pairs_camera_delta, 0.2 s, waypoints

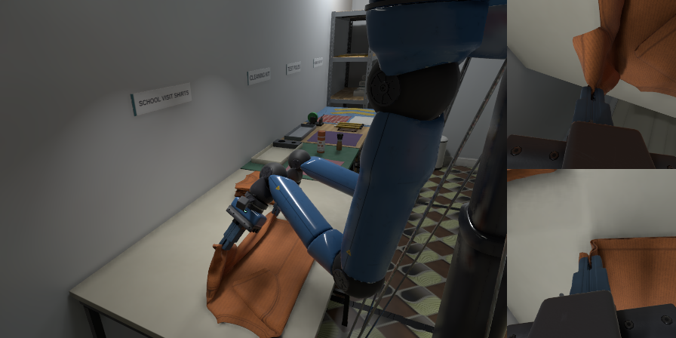R 85 153 1129, -30 81 50, 85 47 -25, 3. L -74 203 830, -57 82 6, 69 52 -51, 4. Base. Camera 619, -3 -93 -37

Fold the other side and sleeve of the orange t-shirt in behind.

R: position x=+7 y=+2 z=-3 rotation rx=+1.8 ry=-1.4 rz=+3.3 grip=+2 | L: position x=+17 y=+6 z=-7 rotation rx=+1.4 ry=-4.8 rz=+1.0 grip=-4 | base forward=+0 left=+0 turn_left=+0.0
